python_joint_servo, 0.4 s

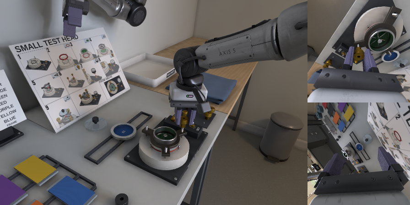R joints 18 10 -43 114 41 -91 35, 375 42 314, 3 54 -84, 37 -79 -50, 94. L joints -42 48 -37 123 3 -63 144, 36 271 116, 0 0 -100, 100 -5 0, 26. Torso joints 670. Base. Camera 204 797 464, -13 -87 -49, -99 11 6
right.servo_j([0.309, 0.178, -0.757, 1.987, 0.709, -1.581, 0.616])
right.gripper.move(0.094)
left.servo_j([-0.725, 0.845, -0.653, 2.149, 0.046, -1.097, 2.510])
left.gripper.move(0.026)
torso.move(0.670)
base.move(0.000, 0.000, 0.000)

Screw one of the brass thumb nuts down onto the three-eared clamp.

left.servo_j([-0.713, 0.829, -0.656, 2.111, 0.048, -1.075, 2.499])
left.gripper.move(0.015)
